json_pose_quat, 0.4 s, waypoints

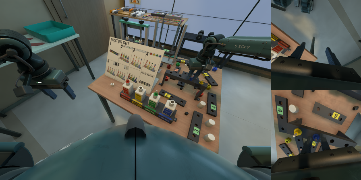R 535 -346 156, 0 0 -100, 2 100 0, 28. L 337 300 233, 1 0 -100, 0 100 0, 70. Base. Head 0 50. Camera 106 0 547, 64 0 -77, 0 -100 0
{"right": {"position": [0.535, -0.346, 0.156], "rotation": [0.001, 0.009, 1.000, 0.001], "gripper": 0.028}, "left": {"position": [0.337, 0.300, 0.233], "rotation": [0.005, 0.000, 1.000, 0.002], "gripper": 0.070}, "base": [0.000, 0.000, 0.000], "head": [0.001, 0.873]}

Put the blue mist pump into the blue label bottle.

{"right": {"position": [0.535, -0.346, 0.157], "rotation": [0.003, 0.010, 1.000, 0.004], "gripper": 0.009}, "left": {"rotation": [0.003, -0.006, 1.000, 0.002]}, "head": [0.001, 0.872]}
